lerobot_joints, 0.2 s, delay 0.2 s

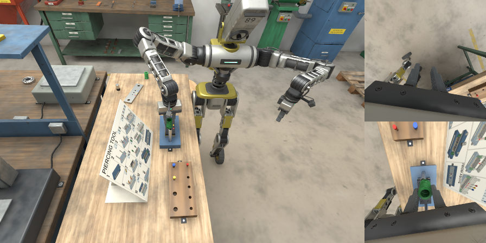R joints -32 124 20 111 112 -67 21, 393 -346 192, -1 -1 -100, 18 -98 1, 30. L joints 102 52 -89 108 100 -97 101, 420 219 244, 0 1 -100, 70 -71 0, 29. Torso joints 480. Base. Camera 1083 -356 921, -68 8 -73, 5 100 5
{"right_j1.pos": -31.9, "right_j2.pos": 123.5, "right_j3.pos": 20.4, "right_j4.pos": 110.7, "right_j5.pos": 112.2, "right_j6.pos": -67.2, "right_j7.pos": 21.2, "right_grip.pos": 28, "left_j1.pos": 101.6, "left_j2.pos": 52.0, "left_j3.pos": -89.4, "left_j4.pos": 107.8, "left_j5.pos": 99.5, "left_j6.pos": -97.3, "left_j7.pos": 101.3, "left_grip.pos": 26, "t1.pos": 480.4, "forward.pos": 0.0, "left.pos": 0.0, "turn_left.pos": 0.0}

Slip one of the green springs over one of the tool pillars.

{"right_j1.pos": -34.6, "right_j2.pos": 125.0, "right_j3.pos": 21.7, "right_j4.pos": 109.6, "right_j5.pos": 112.7, "right_j6.pos": -65.3, "right_j7.pos": 20.8, "right_grip.pos": 19, "left_j1.pos": 101.6, "left_j2.pos": 52.0, "left_j3.pos": -89.5, "left_j4.pos": 107.8, "left_j5.pos": 99.5, "left_j6.pos": -97.2, "left_j7.pos": 101.3, "left_grip.pos": 26, "t1.pos": 480.7, "forward.pos": 0.1, "left.pos": 0.0, "turn_left.pos": 0.0}
